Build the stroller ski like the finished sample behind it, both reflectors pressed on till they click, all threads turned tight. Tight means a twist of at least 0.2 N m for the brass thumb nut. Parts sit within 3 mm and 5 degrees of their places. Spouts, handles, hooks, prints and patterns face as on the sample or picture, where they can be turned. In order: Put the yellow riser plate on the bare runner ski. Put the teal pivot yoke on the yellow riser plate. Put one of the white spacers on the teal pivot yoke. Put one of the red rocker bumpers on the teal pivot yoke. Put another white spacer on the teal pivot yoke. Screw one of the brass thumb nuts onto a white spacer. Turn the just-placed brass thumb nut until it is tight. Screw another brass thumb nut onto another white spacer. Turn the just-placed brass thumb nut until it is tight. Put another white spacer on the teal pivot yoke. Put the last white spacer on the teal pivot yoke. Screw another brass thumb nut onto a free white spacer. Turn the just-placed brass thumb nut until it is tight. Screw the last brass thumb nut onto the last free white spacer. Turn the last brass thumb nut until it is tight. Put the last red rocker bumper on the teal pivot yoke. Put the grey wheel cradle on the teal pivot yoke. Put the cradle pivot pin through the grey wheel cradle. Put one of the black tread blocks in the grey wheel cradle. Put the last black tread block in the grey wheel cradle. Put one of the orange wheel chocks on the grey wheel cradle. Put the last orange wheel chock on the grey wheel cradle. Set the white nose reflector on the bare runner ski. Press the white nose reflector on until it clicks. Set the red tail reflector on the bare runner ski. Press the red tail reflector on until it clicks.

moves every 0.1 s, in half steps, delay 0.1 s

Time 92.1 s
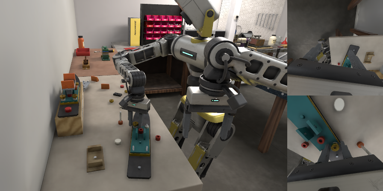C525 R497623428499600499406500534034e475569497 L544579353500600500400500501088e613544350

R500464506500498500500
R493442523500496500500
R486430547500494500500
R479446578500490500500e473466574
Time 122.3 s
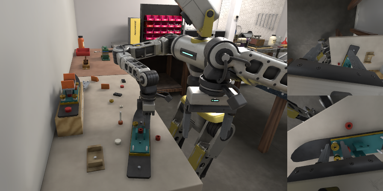C525 R509622428500600500528500404034e475559491 L544579353500600500400500501088e612544350

R500500500500378500500
R500500500500378500500e499486498
R500500500500378500500
R500500500500386500500
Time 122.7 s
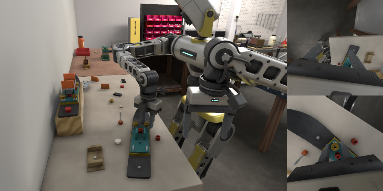C525 R509622428500600500593500463034e475557491 L544579353500600500400500501088e613544350

R500500500500400500500
R500498500500428500500
R500500500500466500500
R500500500
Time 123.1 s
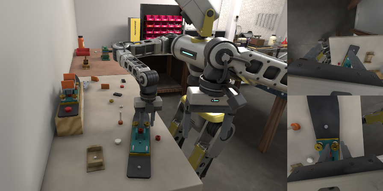C525 R509621428500600500597500525034e475556491 L544579353500600500400500501088e613544350

hold
R500500500500500500500
hold
hold
R500500500500500500466
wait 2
